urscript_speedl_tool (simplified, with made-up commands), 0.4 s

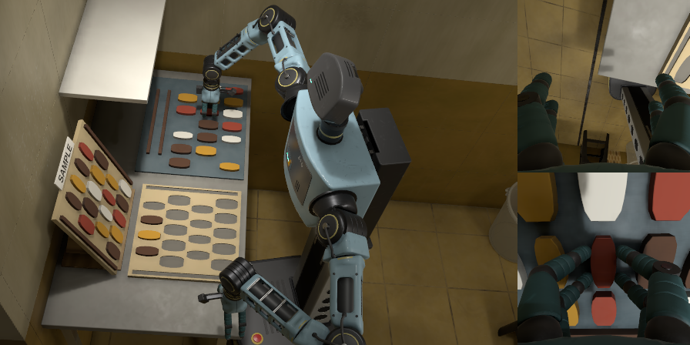R -5 1603 1433, 0 100 0, -2 0 -100, 26, tips 19 -21 132, 19 21 132, -19 21 132, -19 -21 132. L 88 1457 588, 0 100 0, -20 0 98, 112, tips 19 66 131, 19 -66 131, -19 -66 131, -19 66 131. Base. Camera 1628, 9 81 58, 99 -11 0

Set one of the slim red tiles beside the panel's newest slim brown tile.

right: speedl(in_tool([-0.001, 0.000, -0.023, 0.00, 0.00, 0.00]), a=5)
right: rq_move(236)
right: set_thumb([0.000, 0.011, -0.006])
right: set_index([0.000, -0.021, -0.010])
right: set_middle([0.000, -0.021, -0.009])
right: set_ring([0.000, 0.022, -0.009])
left: speedl(in_tool([0.000, 0.000, 0.000, 0.00, 0.00, 0.00]), a=5)
left: rq_move(0)
left: set_thumb([0.000, 0.000, 0.000])
left: set_index([0.000, 0.000, 0.000])
left: set_middle([0.000, 0.000, 0.000])
left: set_ring([0.000, 0.000, 0.000])
set_base([0.000, 0.000, 0.000])
